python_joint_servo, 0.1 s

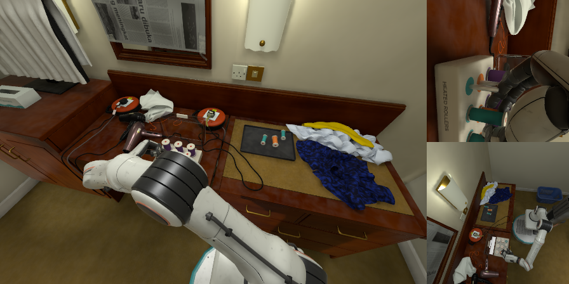R joints -76 45 83 141 -89 -91, 421 513 94, 39 -67 -63, 88 48 3, 28, tips 21 42 176, 34 91 178, 9 91 178, -14 57 93, -30 55 84. Torso joints 434. Base. Head 13 48. Camera 17 177 747, 65 15 -74, 22 -98 0
arm.servo_j([-1.328, 0.785, 1.449, 2.458, -1.546, -1.589])
arm.gripper.move(0.028)
arm.move_thumb(0.021, 0.042, 0.176)
arm.move_index(0.034, 0.091, 0.178)
arm.move_middle(0.009, 0.091, 0.178)
arm.move_ring(-0.014, 0.057, 0.093)
arm.move_little(-0.030, 0.055, 0.084)
torso.move(0.434)
base.move(0.000, 0.000, 0.000)
head.move(0.221, 0.836)

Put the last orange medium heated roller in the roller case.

arm.servo_j([-1.341, 0.775, 1.397, 2.506, -1.601, -1.617])
arm.move_index(0.034, 0.090, 0.178)
arm.move_middle(0.009, 0.092, 0.177)
arm.move_ring(-0.014, 0.057, 0.094)
